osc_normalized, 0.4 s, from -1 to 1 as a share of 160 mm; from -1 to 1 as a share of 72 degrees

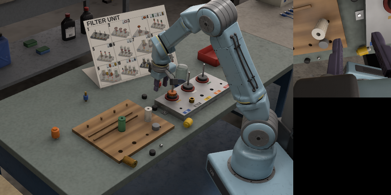R 295 -375 988, 4 -8 -100, -86 -50 0, 41. Base. Camera 802 1040 1918, -26 -80 -55, -96 29 4

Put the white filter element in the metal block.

[0.304, 0.242, -0.232, 0.048, 0.025, -0.002, -0.13, 0.000, 0.000, 0.000]
